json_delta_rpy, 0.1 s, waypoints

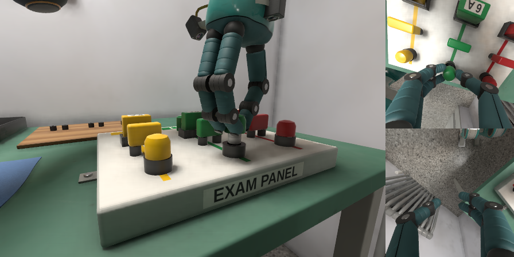R 429 -305 161, -1 2 -100, 1 100 2, 34, tips 0 -26 145, 12 25 146, -12 25 147. L 398 26 74, -3 2 -100, 83 -55 -3, 16, tips 0 18 145, 12 -15 147, -12 -15 146. Base. Head 14 12. Camera 179 23 106, 95 24 -20, 25 -97 0

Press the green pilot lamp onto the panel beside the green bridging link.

{"right": {"position": {"x": 0.6, "y": 0.6, "z": 0.3}, "thumb": {"thumb_x": 0.0, "thumb_y": 0.2, "thumb_z": -0.3}, "index": {"index_x": 0.0, "index_y": -0.1, "index_z": 0.1}, "middle": {"middle_x": 0.0, "middle_y": 0.2, "middle_z": -0.1}}, "left": {"position": {"x": 0.0, "y": 0.1, "z": -4.9}, "rotation": {"roll": -0.3, "pitch": -0.6, "yaw": -0.1}, "grip": 0.01, "thumb": {"thumb_x": 0.0, "thumb_y": -9.8, "thumb_z": -3.5}, "index": {"index_x": 0.0, "index_y": 8.7, "index_z": -2.9}, "middle": {"middle_x": 0.0, "middle_y": 7.9, "middle_z": -2.8}}, "head": {"pan": -0.1, "tilt": 0.0}}
